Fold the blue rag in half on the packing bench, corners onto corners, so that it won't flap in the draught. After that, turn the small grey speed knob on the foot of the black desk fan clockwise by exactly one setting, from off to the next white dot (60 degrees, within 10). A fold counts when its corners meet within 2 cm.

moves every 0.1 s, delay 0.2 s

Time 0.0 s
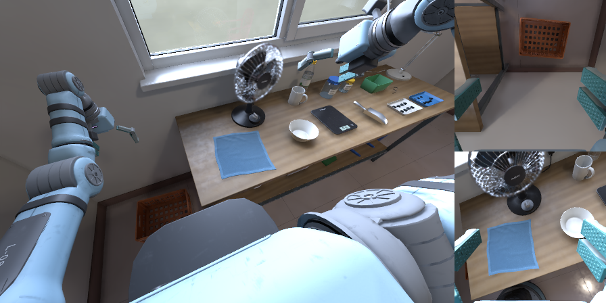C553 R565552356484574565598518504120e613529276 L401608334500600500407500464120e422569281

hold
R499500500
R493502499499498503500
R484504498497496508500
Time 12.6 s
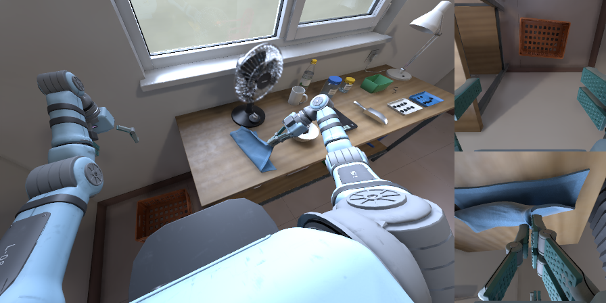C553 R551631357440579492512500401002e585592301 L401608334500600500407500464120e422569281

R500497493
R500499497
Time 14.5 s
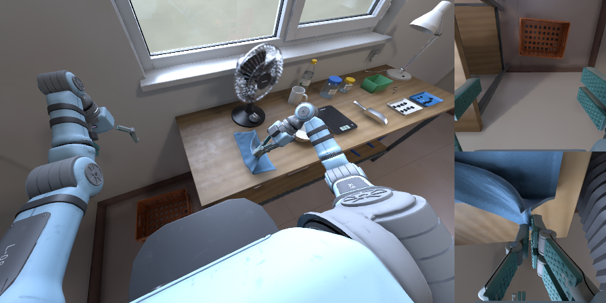C553 R529632342440579488518499402002e582602293 L401608334500600500407500464120e422569281

R533516492499499504500
R542518494499498504500
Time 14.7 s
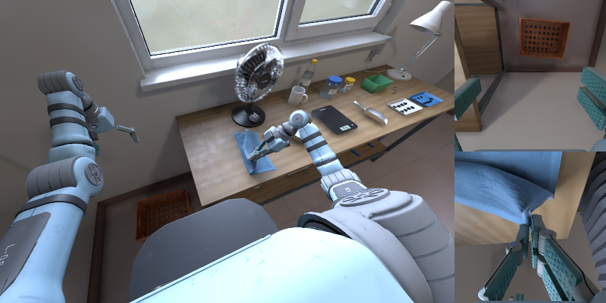C553 R528636340438578488518499402002e584603290 L401608334500600500407500464120e422569281

R539522496499497504500
R528522498500498503500
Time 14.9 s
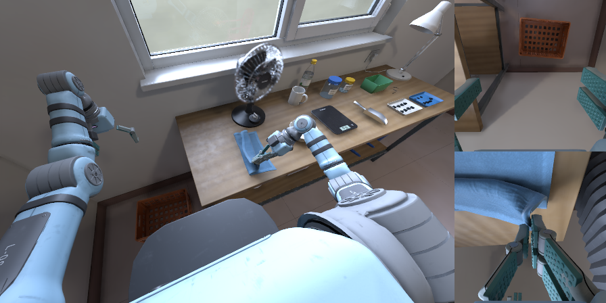C553 R536640338436575487519499402002e590600287 L401608334500600500407500464120e422569281

R517520499500499501500
R508512500500499500500
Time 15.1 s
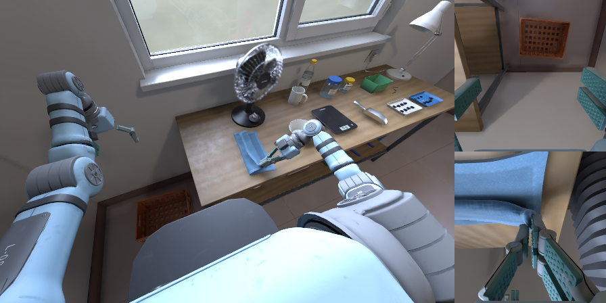C553 R544645338433573485521499402002e591599286 L401608334500600500407500464120e421569281

hold
R500501499
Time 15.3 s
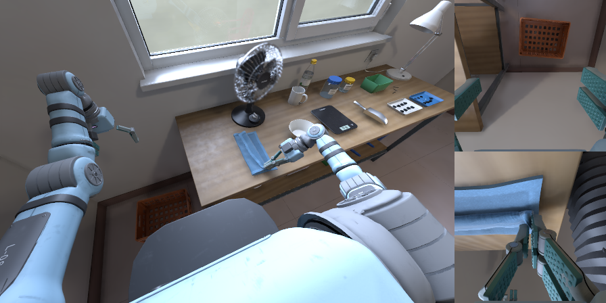C553 R547649337432572485521499402002e591599287 L401608334500600500407500464120e421569281

hold
R500500500
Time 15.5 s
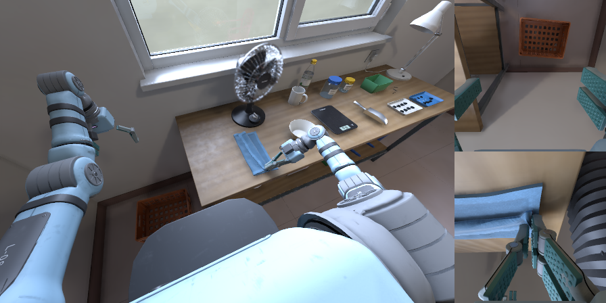C553 R547649337432572485522500402002e591600287 L401608334500600500407500464120e422569281

R500499500500500500527
hold
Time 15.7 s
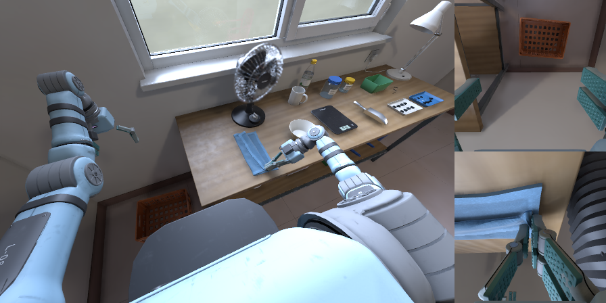C553 R547649337433572485522500402002e591600287 L401608334500600500407500464120e422569281

hold
hold
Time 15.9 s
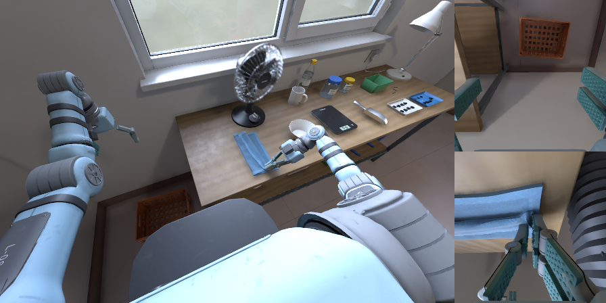C553 R547649337433572485522499402014e591600286 L401608334500600500407500464120e422569281

hold
hold
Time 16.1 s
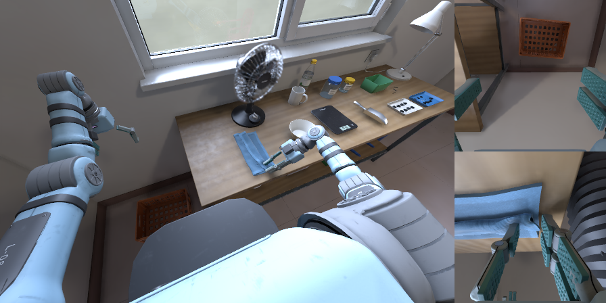C553 R547649337433572485522500402029e591600287 L401608334500600500407500464120e422569281

R499498501
R498486502
R495474505
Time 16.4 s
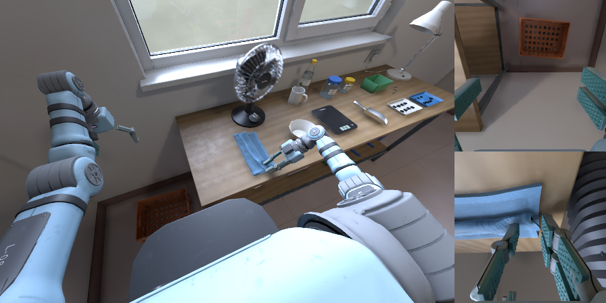C553 R547649337433572485522499402029e591599287 L401608334500600500407500464120e422569281

R484478517500502498500
R472489531500504496500
